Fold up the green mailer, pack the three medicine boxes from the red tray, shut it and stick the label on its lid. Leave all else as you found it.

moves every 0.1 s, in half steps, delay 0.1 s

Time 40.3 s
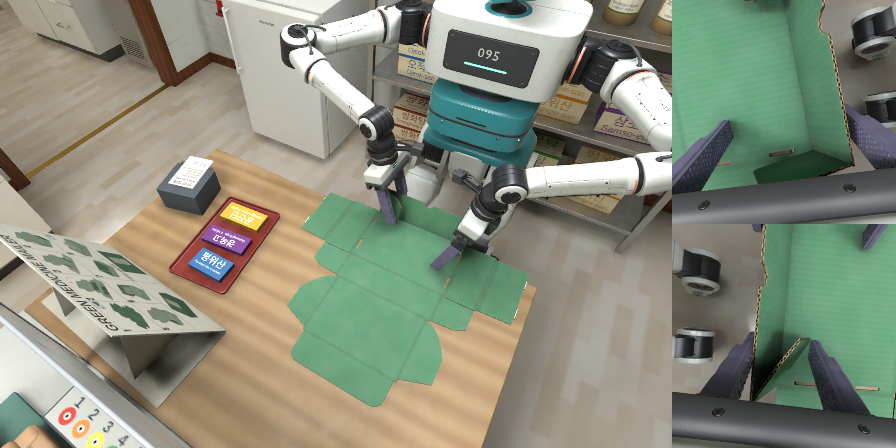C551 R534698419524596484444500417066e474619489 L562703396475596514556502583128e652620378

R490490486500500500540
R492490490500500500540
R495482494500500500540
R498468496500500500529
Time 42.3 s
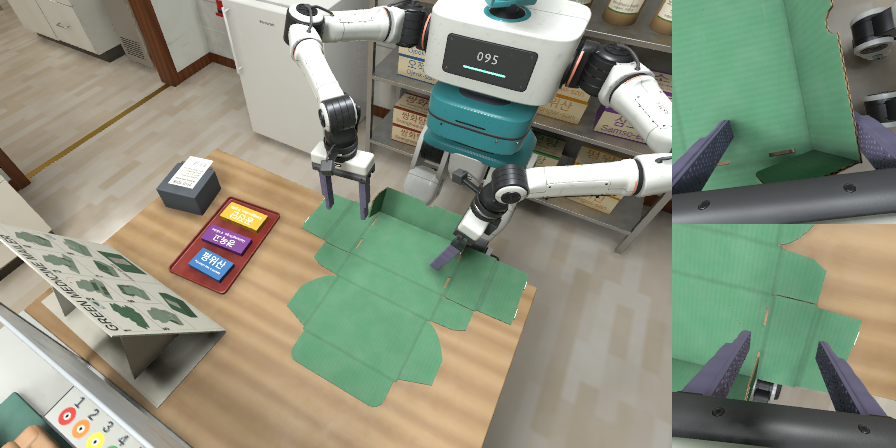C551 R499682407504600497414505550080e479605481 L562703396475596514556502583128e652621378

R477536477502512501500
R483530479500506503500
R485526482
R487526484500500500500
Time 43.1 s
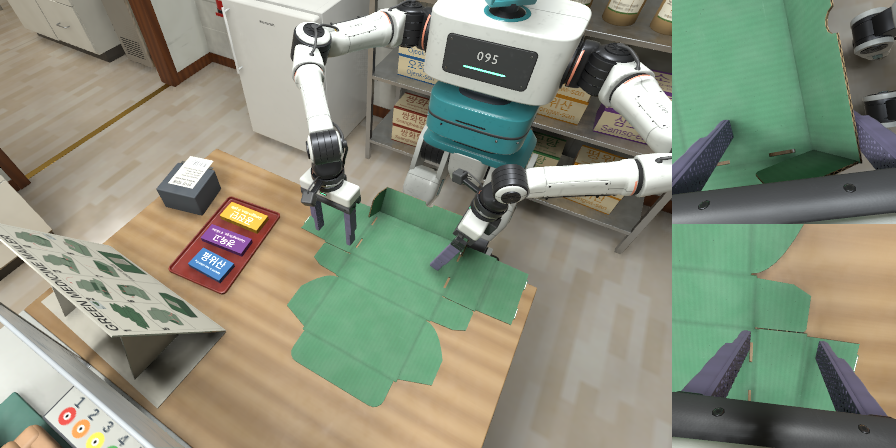C551 R493693399504600498417504556080e482612475 L562703396474596514556502583128e652621378

R489524485
R490524483
R493522485
R495516489
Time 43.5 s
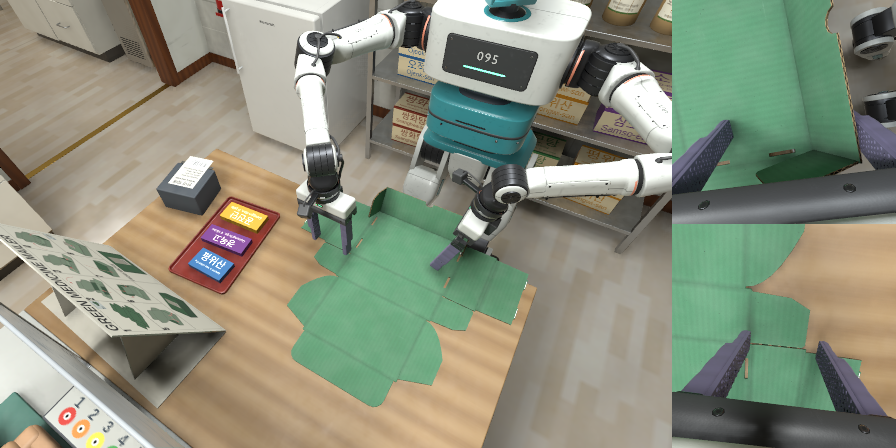C551 R491699396504600498417504556080e485616471 L562703396474596514556502583128e652621378

R495510494
hold
hold
hold
hold
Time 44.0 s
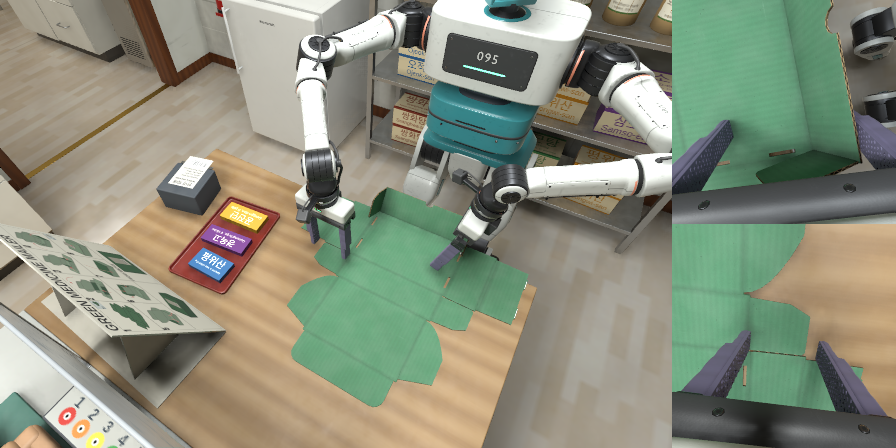C551 R490700395504600498417504556080e485617470 L562703396474596514556502583128e652621378

hold
R500500497
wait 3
R498506496
R499510492500498500500
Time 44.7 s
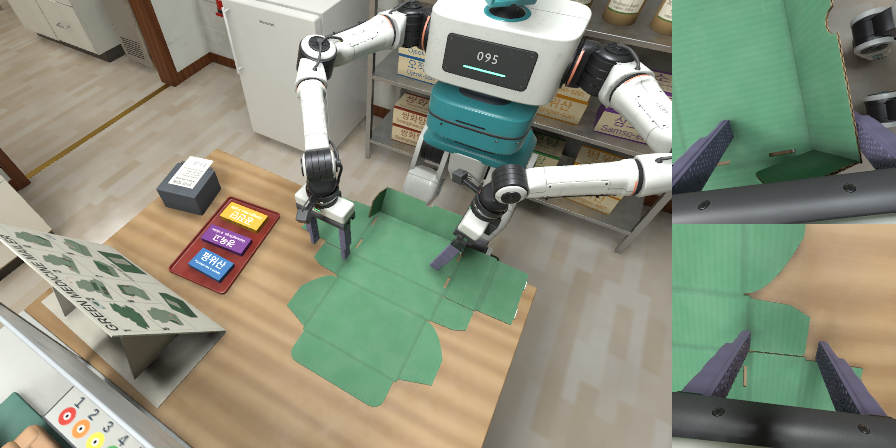C551 R490700395504600498417504556080e486618470 L562703396474596514556502583128e652621378

R499514487500494500500
R499516487500494500500
R498516489500496500500
R500512490500496500500
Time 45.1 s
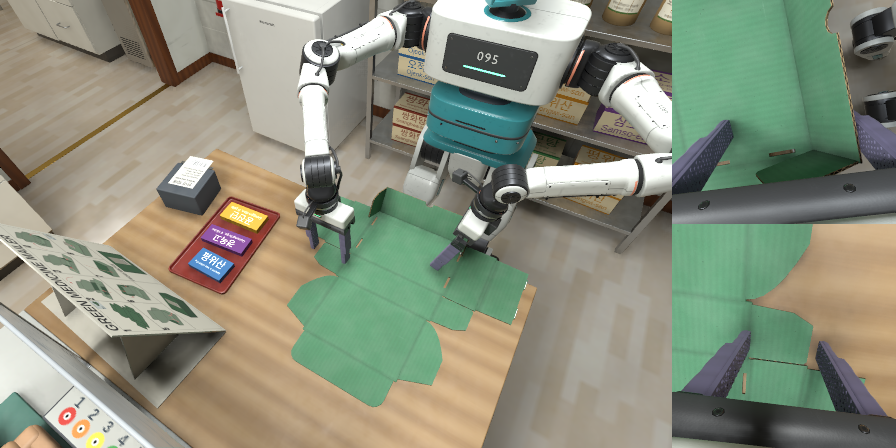C551 R490703392504600498415504553080e488620467 L562703396474596514556502583128e652621378

R503506492
R506504492
R509504491
R510502492
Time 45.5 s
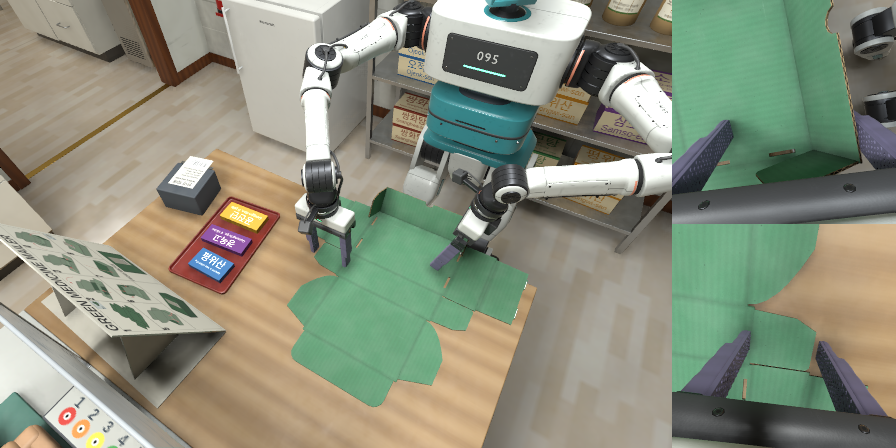C551 R491704391503600498415504552081e489621465 L562703396475596514556502583128e652621378

R509494494
R505482496498500496500
R508472496496500492500
R511466495492500490490
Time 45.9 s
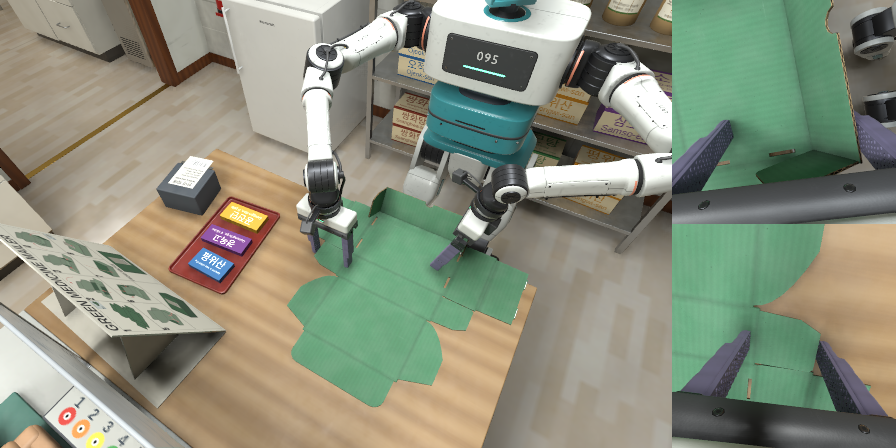C551 R491701390504600497415505552081e489619466 L562703396475596514556502583128e652621378

R515456493490500483500
R520446489487500476471
R533444481485500472500
R551456472483498471482
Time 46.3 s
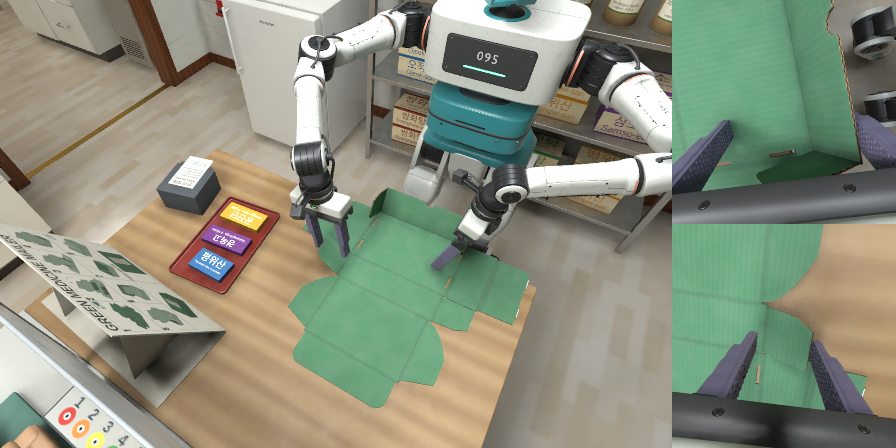C551 R493690389517598489416520551053e484616471 L563703395475596514555502583128e652621378

R559480468489498478500
R563508466494500484490
R560532466495500489500
R549548471497500493500
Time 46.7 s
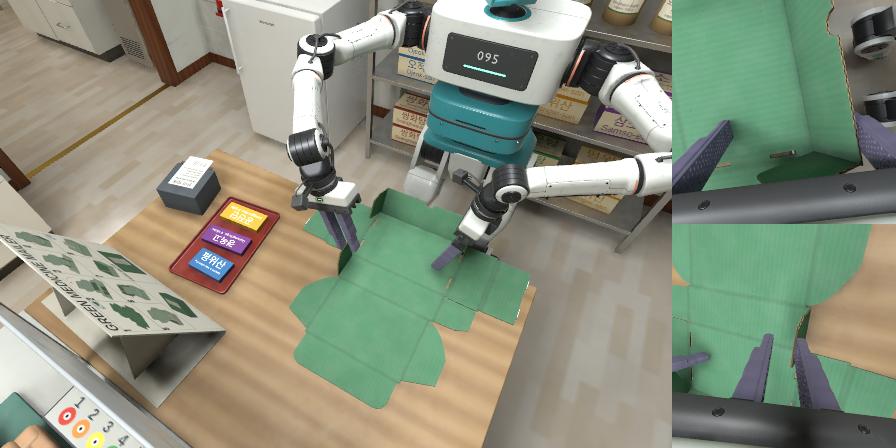C551 R504684383529594482420535549026e485617470 L563703395475596514555502583128e652621378

R539558476
R535548478
R525544486
R514534490
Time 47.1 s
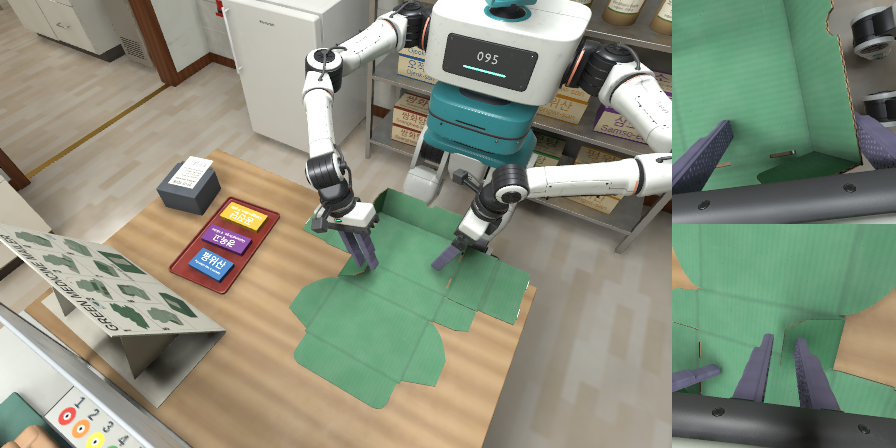C551 R514696377532593481421537548027e491625464 L563703395475596514555502583128e652621378

R505518496
R501504498
R497488500
R493474503 L499508504
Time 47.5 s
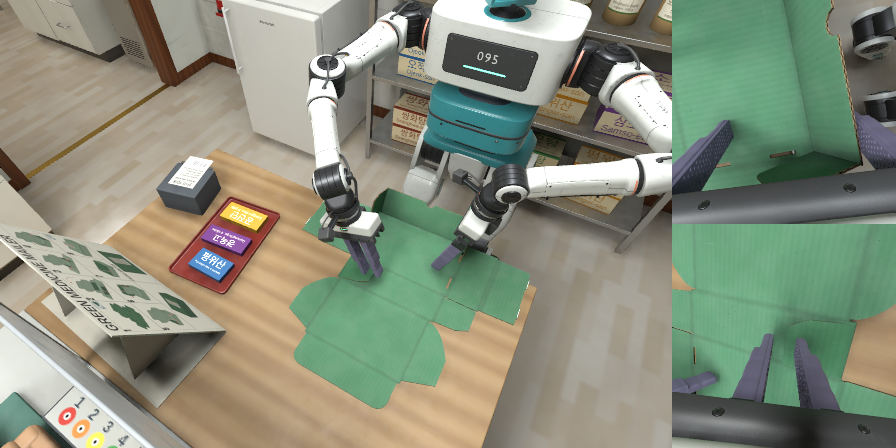C551 R515699376532593481421537548027e491625464 L563703395475596514555502583128e652621378

R489456505 L499494504
R488442506 L499474504
R487432508500498500500 L499440502
R489436512499494502504 L503414500
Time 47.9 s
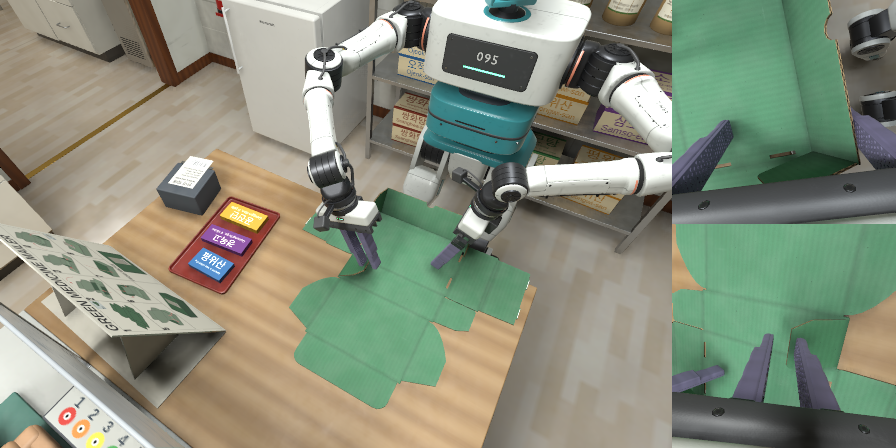C551 R513688377532593481421537548027e489619466 L562699396476596516556501583128e652619378

R499456516495480504500e492470511 L502412494501492498500e507454505
R508478520493466507511 L501424484503480495490
R514496525490452510500 L503454471504460491500
R521508529488442514508 L505486457504442488481
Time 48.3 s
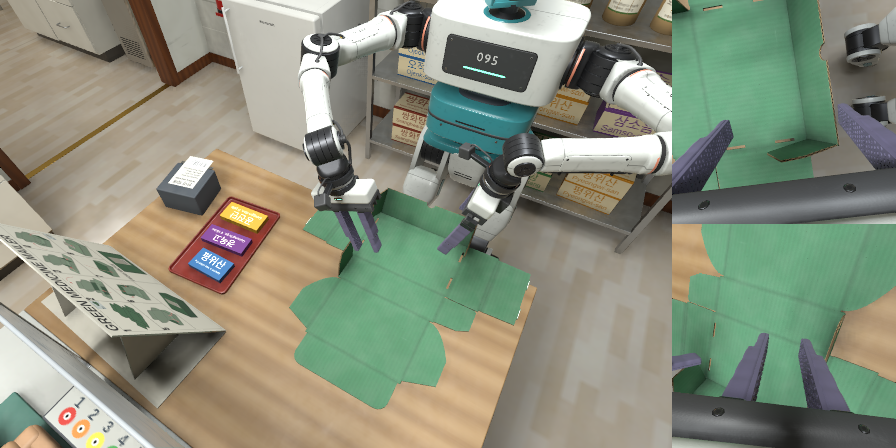C551 R513679381531593482411535530038e487615468 L563680393476596514546498589128e654610379

R524514532487436515500 L507500449505432486500
R524514532486432517507 L507500444505426486472
R526514533486432517500 L507502444505426486500
R526516533487432515508 L507500444505426486492e479482502
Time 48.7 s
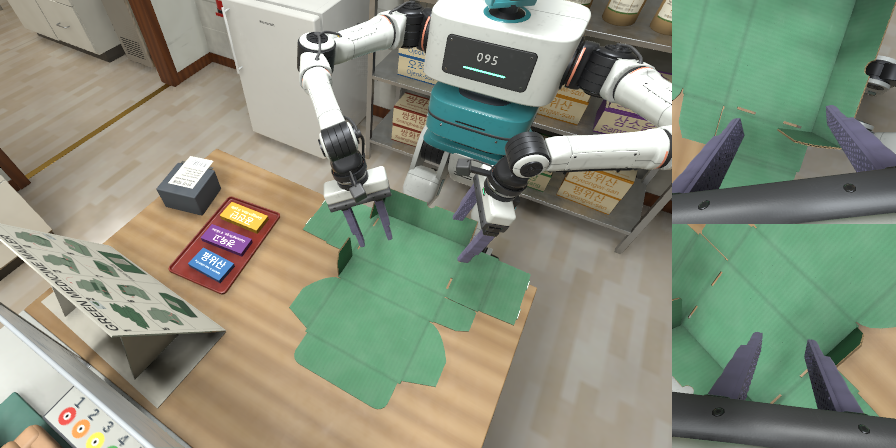C551 R519682388527595487405524479053e485615471 L564680382481598507493492599100e652608379

R524516532487432515500 L509500445504426483500e476480503
R524514532487432515508 L509500445504426483493e472486502
R521512529488436514500 L507500451504432488500
R519518525489444512500 L507502456502440490495
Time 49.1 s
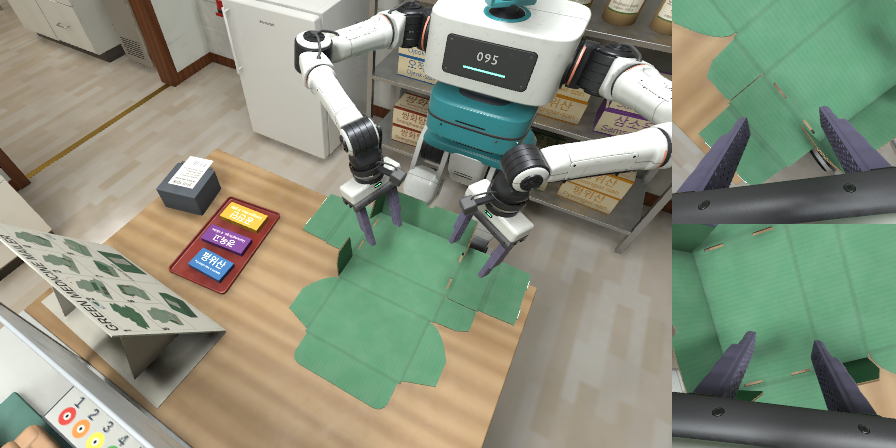C551 R524685395521597489427508432069e483615473 L566680370490599503439492579085e646605380

R515544518491462509500 L503512458502452490500
R509570511497478505500 L496524461501466491500
R504570505499488502500 L490532466501478496500
R502556501 L488534472500490500500
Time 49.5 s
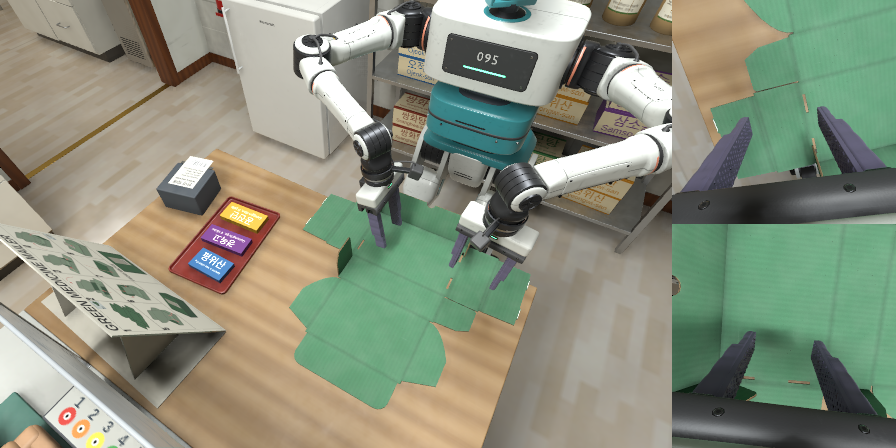C551 R527697399518598490448501415069e483621473 L566683361497600503416496555080e639607380

R500540500 L489530478499496502500
R500526500 L491526481
R500512500 L490524483498500499500
L490528483
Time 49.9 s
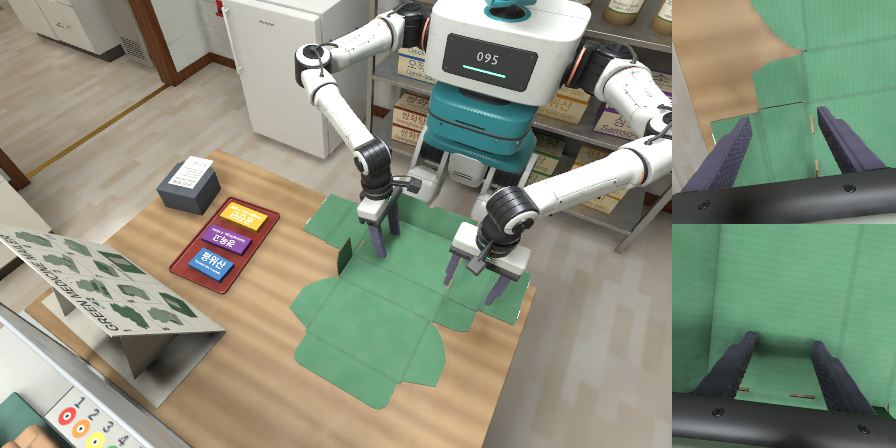C551 R527703399518598489449500414068e483624473 L564690356496600503414495552080e635611380

L490526483
L490526483
L488526482
L490524483
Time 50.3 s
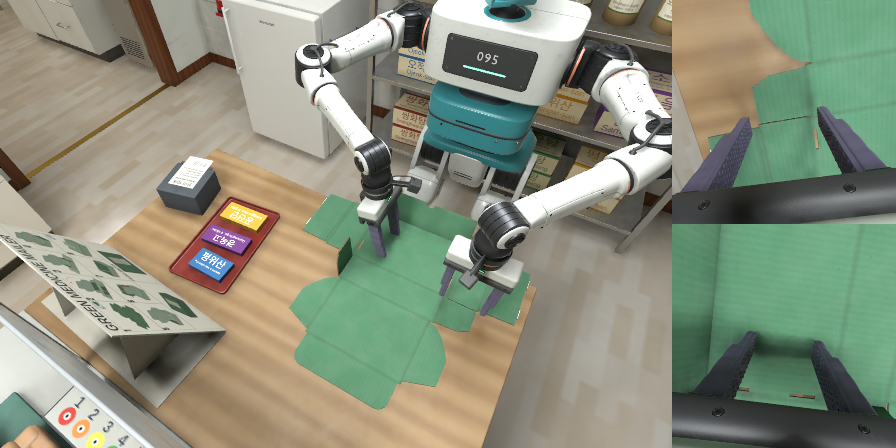C551 R527703399518598489449500414068e483624473 L561696352497600503414496552080e630615380

L490522486
L494518488
L496512492
hold
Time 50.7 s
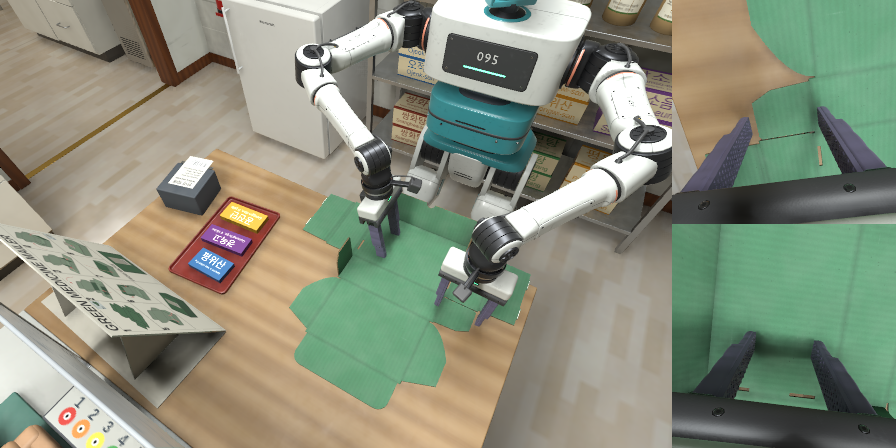C551 R527703399518598489449500414068e483624473 L560700350497600503415496552080e628618381

hold
hold
L501508498
L501514498
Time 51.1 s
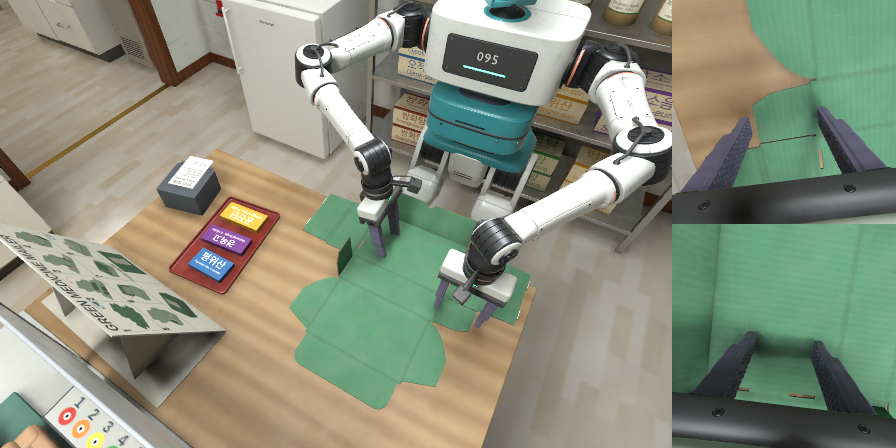C551 R527703399518598489449500414068e483624473 L560701349497600502415496552080e628618380

L501518498500498500500
L501518498
L497512500
L493504503
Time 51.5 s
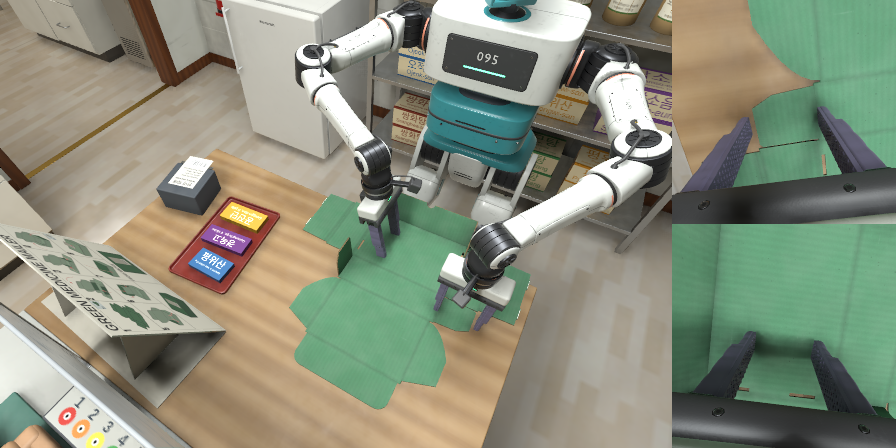C551 R527703399518598489449500414068e483624473 L560704349497600502414496551080e627619380

L489502505
L489500505502500501500
L492492504
L493482503502500504500
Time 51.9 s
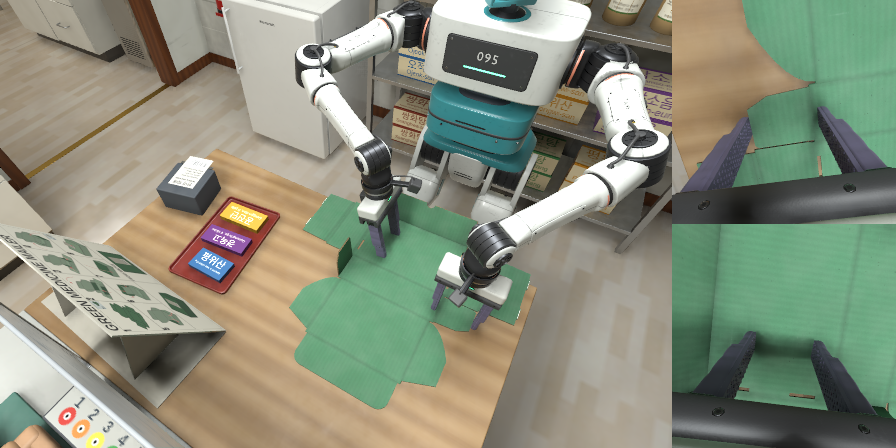C551 R527703399518598489449500414068e483624473 L559703350497600502414496551081e626619381

L492472504504500508500
L491466506506500512490
L487456508510500517500
L480448511514502522471
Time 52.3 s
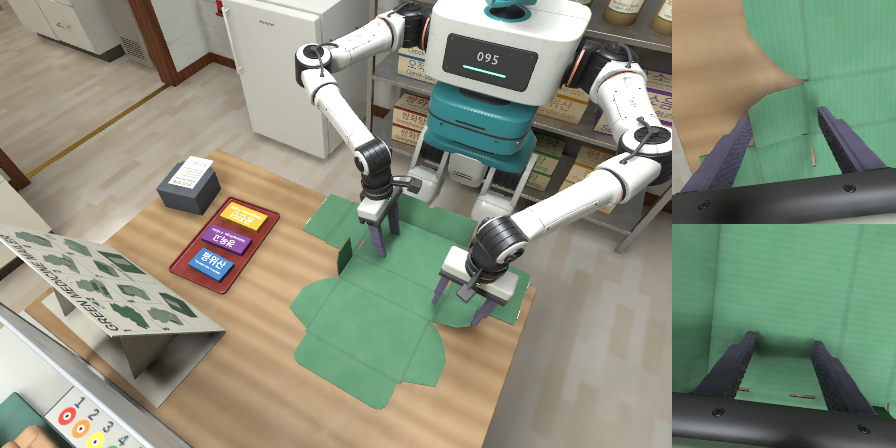C551 R527703399518598489449500414068e483624473 L558695351489599506414487550081e631617380

L470446518514502525500
L454452527516500526461
L439480538514500522500
L439510538510500514492
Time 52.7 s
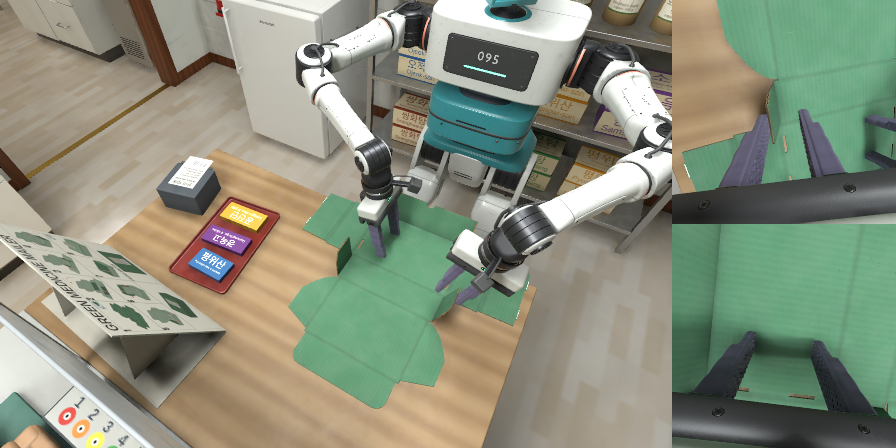C551 R527703399518598489448500414069e483624473 L549684355472595515418468548036e634616379

L444534534507500507500e468516504
L452548530507500505500
L458554525
L465550519500500503500
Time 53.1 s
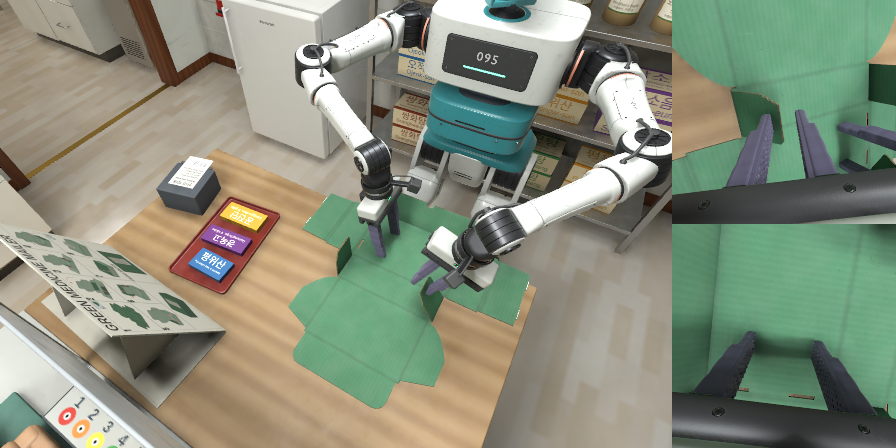C551 R527703399518598489448500414069e483624473 L538692362468593519420463547029e627620380

L475544512
L485534507
L493518503
hold
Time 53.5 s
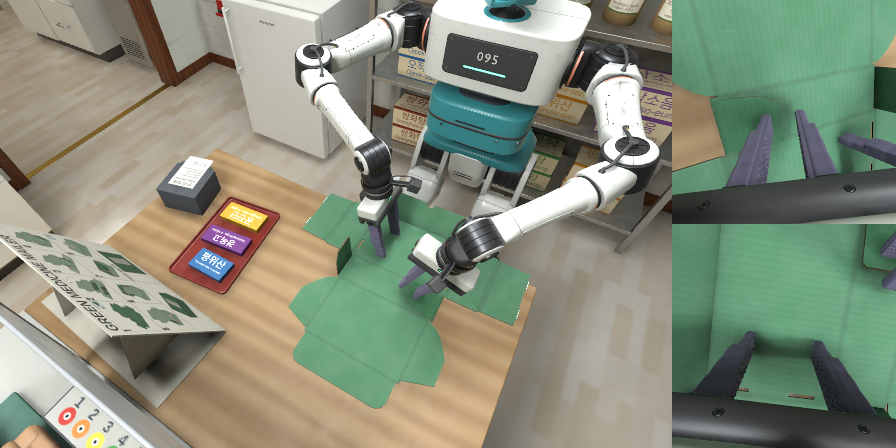C551 R527703399518598489448500414069e483624473 L535699364468593519420462547029e624624381

L501500496498500496500
L506500492494500491507
L514498488490500483500
L520496482487500476519
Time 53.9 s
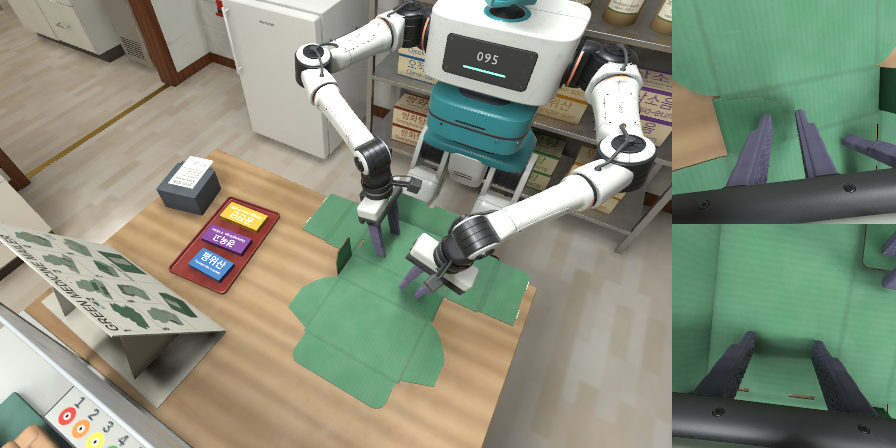C551 R527703399518598489448500414069e483624473 L536699363474595515418470549029e621622382

L523494477483500471500
L527492475482500470500
L528490471484500474500
L526490470489500480493
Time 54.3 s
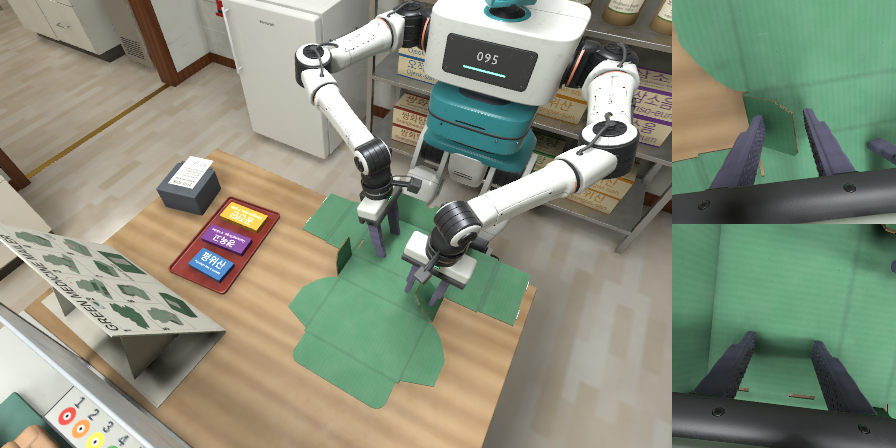C551 R527703399518598489448500414069e483624473 L542697358495600503414494551048e613617386

L526490467495500489500
L524488466498500496500
L522490469
L515494479
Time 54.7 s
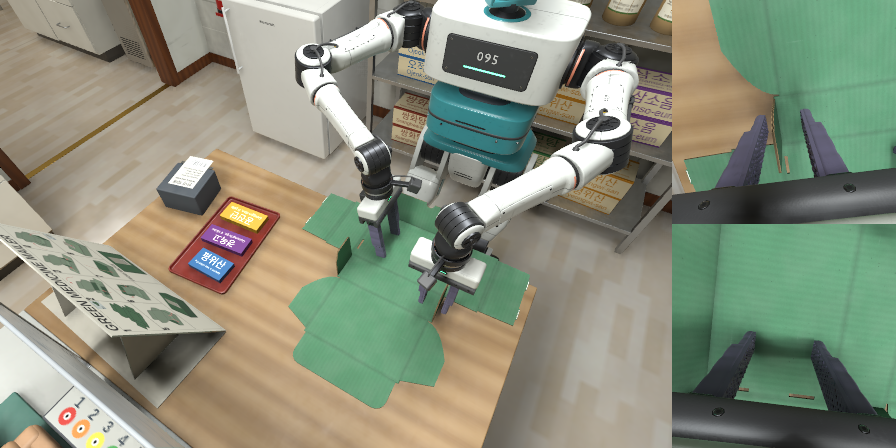C551 R527703399518598489448500414069e483624473 L547694351500600500414500551041e613616386

L508498489
L501500496
hold
hold
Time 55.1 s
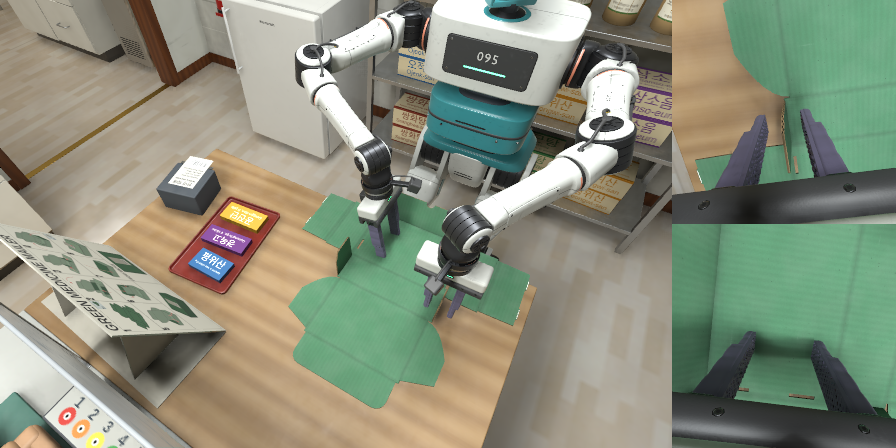C551 R527703399518598489448500414069e483624473 L548693349500600500414500551041e613616386

L500502500
hold
L498502499500500500460
L497502498
L497502498501502498500
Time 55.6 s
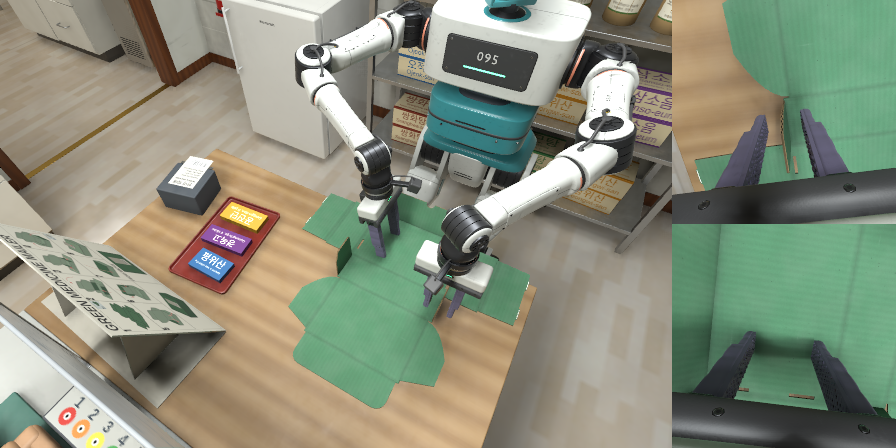C551 R527703399518598489448500414069e483624473 L548693349500600500414500551030e613616386

hold
R502506501
R502496501 L501502498
R502478501
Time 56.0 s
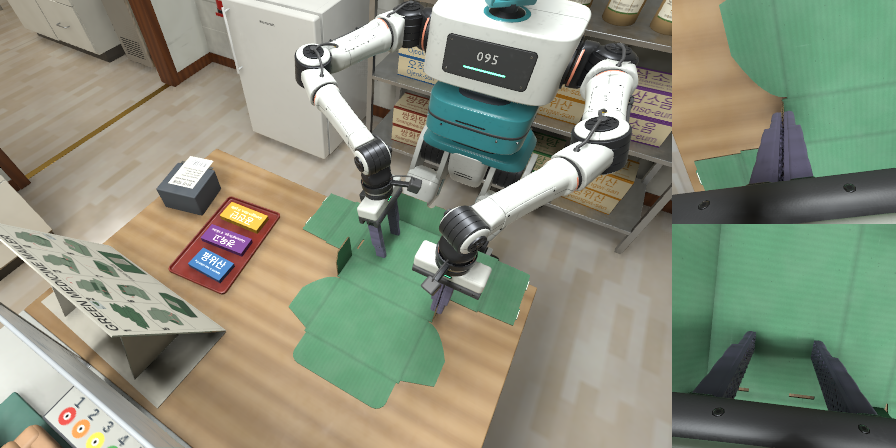C551 R527703399518598489448500414069e483624473 L548693349500600501414500551002e612617387

R499456502502500501500
R499446504507500505508 L502502501
R501442508511502508500 L502502504
R501438513516502509515e520452482 L503502510500502500500
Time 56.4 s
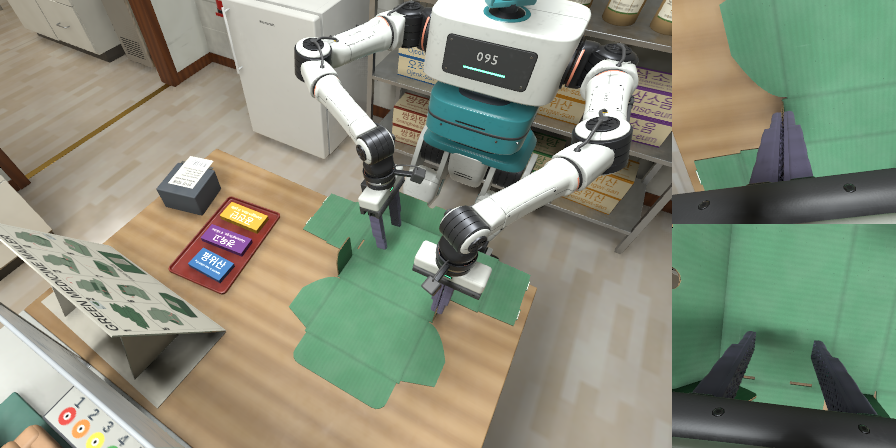C551 R527691400515599494448502415077e484617471 L548693350500600500414500551002e613616386

R501438513518500510500e525456478 L505502513500504500500
R492440519518500510512e520462485 L505502513
R479444527516500509500 L503502510500502500500
R459460535511500508514 L501500508496502502500
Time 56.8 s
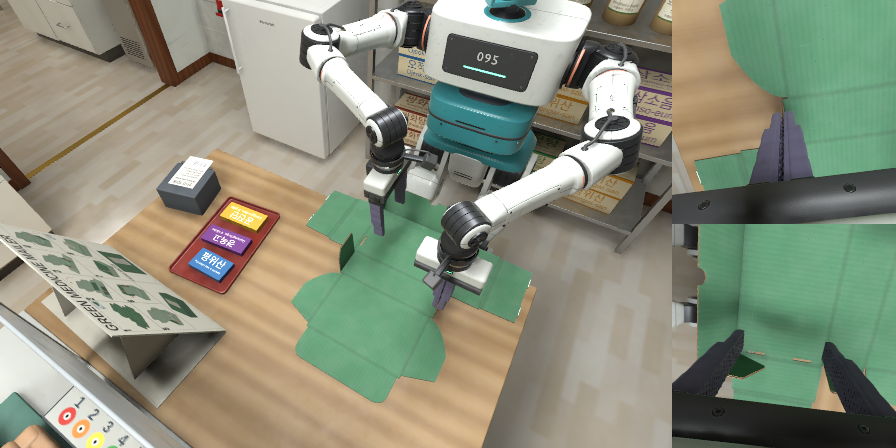C551 R525678405508599506447509416096e488608469 L549693352500600500415500553002e615615385

R442484540 L503496507488502506500
R446504535 L504494508480500511500
R469516520 L508490510475500514500
R491518506 L509490511472502519500
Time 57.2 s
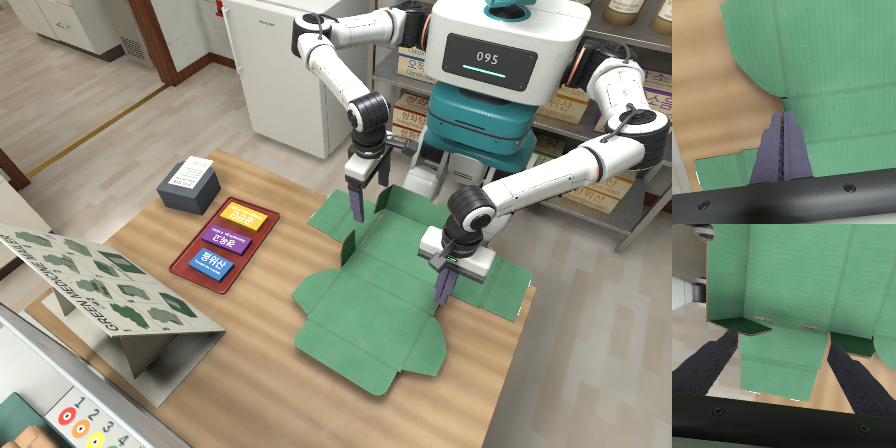C551 R515677412506599508447510416110e482608476 L550691354493599486415501553002e626609382

L511490512468502521500
R500502500 L513490516465500522500
L513490519463500521500e545468502
L513492519462502522500e532478503
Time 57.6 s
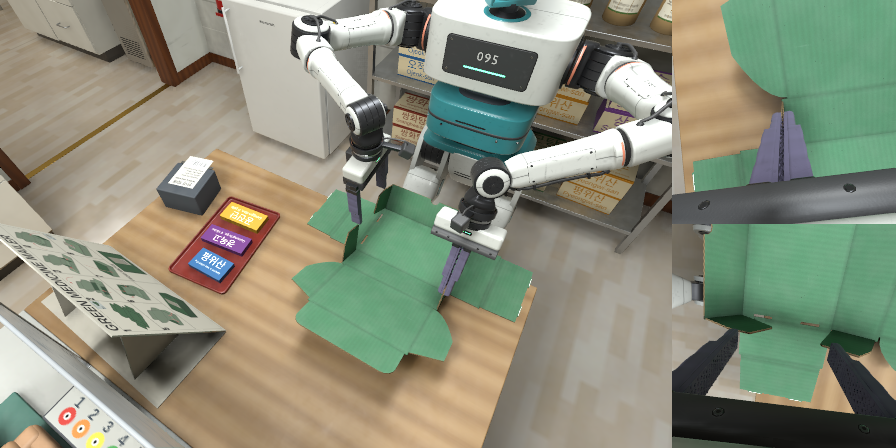C551 R515678412506599509447510416110e482608476 L553688358476589461415501553002e639601381

L514494522462502522500e524494500
L514496522462500522500e512508496
L514500522465500522500
L512502521469500520500
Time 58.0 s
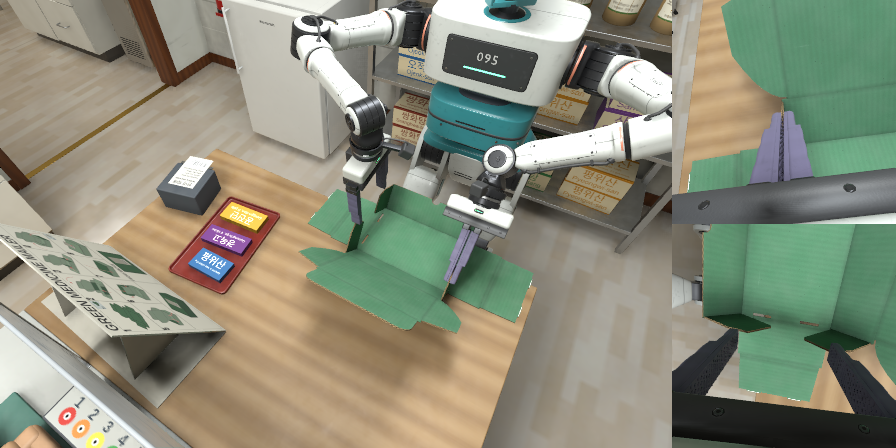C551 R515678412506599509447510416110e482608476 L556686363462568438415500553002e642603381

L512502518470500518500
L509504516475500514500
L504504515480502511500e458500505
L503504510487502508500e444466514
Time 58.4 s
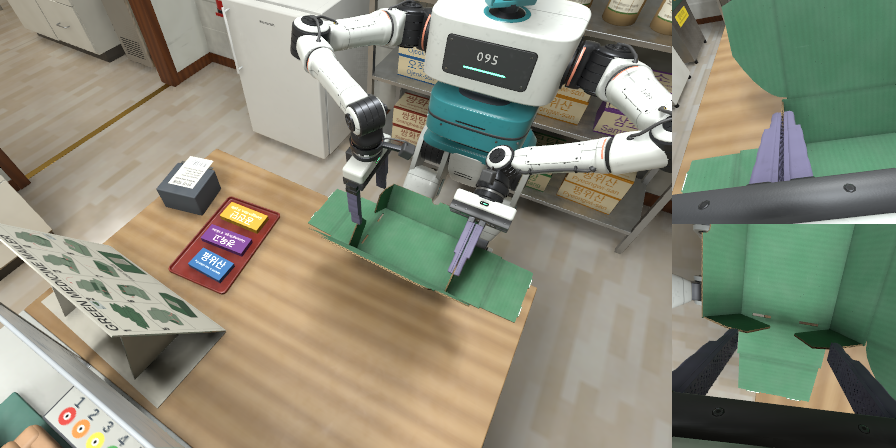C551 R515678412506599509447510416110e482608476 L558686366454549426415500553002e637608380

Le465472512
hold
hold
hold
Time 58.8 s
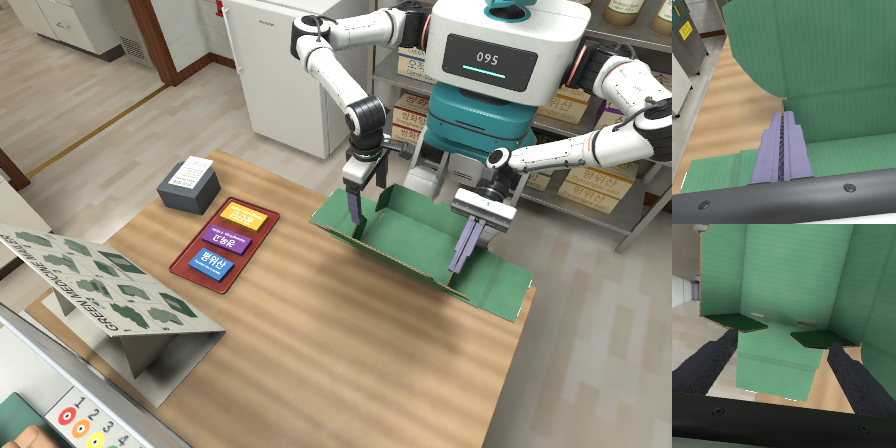C551 R515678412506599509447510416110e482608476 L558686367453547426416500554002e633604381

R502508501502502501500
R504518501503504500500
R504522501
R502520501 L501502498500498500526
R500512500
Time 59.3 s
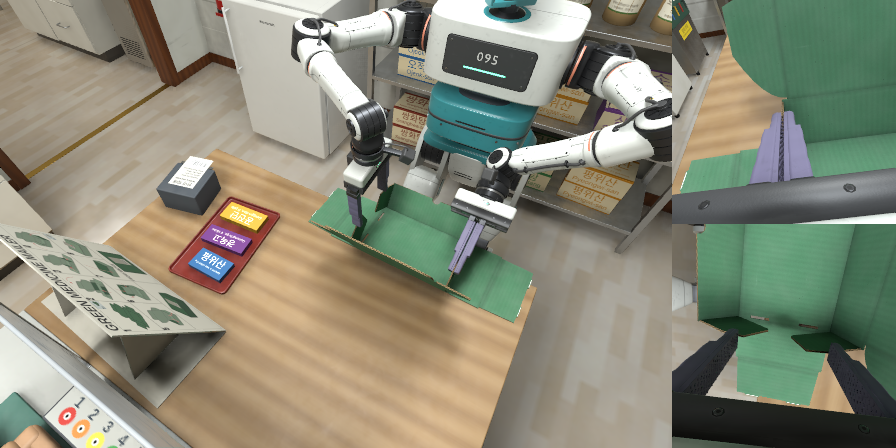C551 R516681412506599509445511417109e483610475 L558686367453547425416500554002e633604381

hold
hold
L500502497
hold
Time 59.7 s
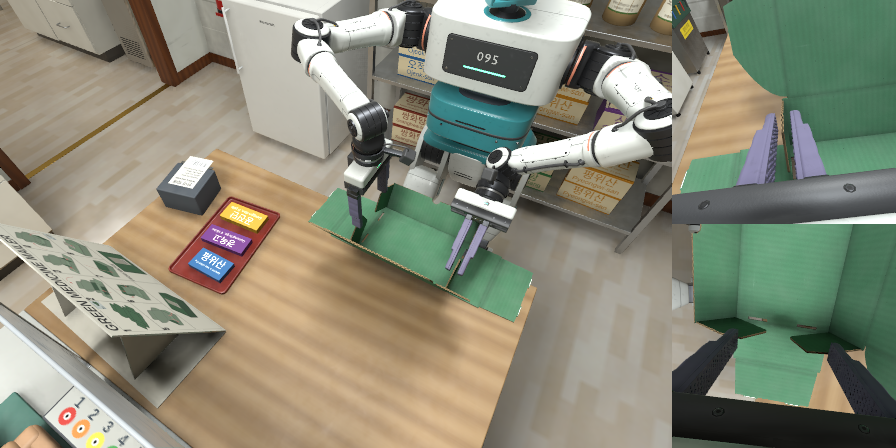C551 R515682411505600508445510417110e482610475 L558686367453547425415500553028e633605381

L500498500
R505510511 L502488504
R510510517505500496500 L506474509
R512510521508500496500 L509458516
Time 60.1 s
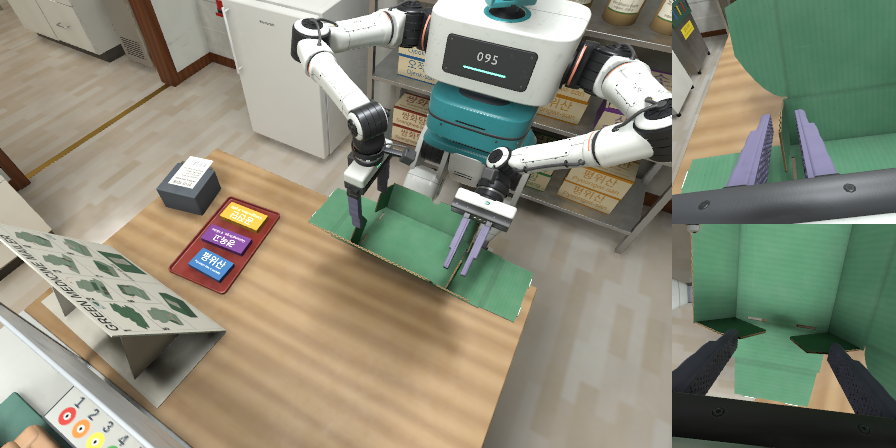C551 R516682412505600508445509417110e482610476 L559685368453547425415500553028e634603381

R513510524509500494500 L513448519501502498500e523460509
R514512525509500494500 L529458515508502499500e555462505
R513512524509500494500 L541476511518504498496e599490498
R513514519 L551504504527506497500e628520499
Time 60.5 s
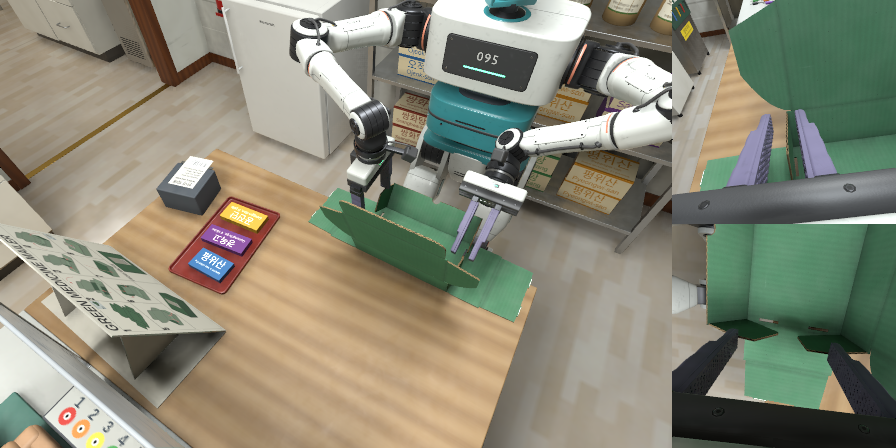C551 R518683416508599511445514417110e481611477 L564675371453551428416498554028e647597382

R511514515503500500500 L556524497531506495492e640538505
R508518513498500503500 L558532497533508494500e637548520
R505518511495500504500 L558534497533508494496e625548531
R503518510493498503500 L557534496533508494500e612548539
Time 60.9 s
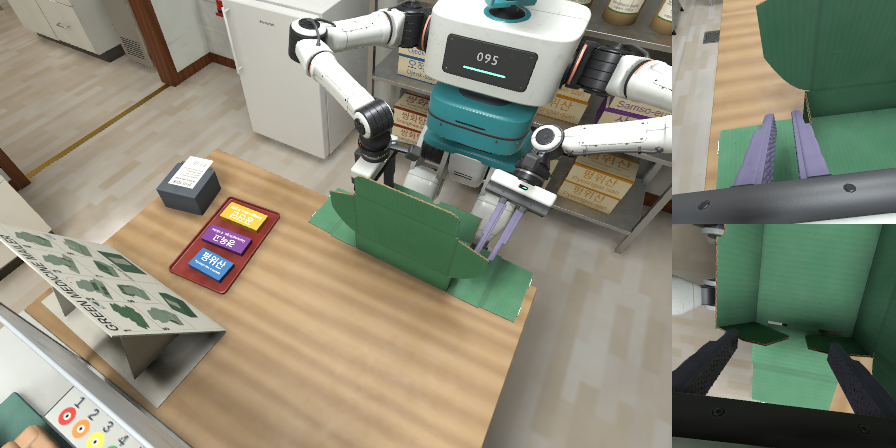C551 R520684419506599510445512417109e480611478 L575679371452566442418490557020e670604384

R503516507496498502495 L557534496533508494497e596546545
R500514503499500502500 L558532497532506496500e580542546
R498514499500500500486 L557532499533508494497e563530542
R496514495501500498500 L557532499533508494500e551520538
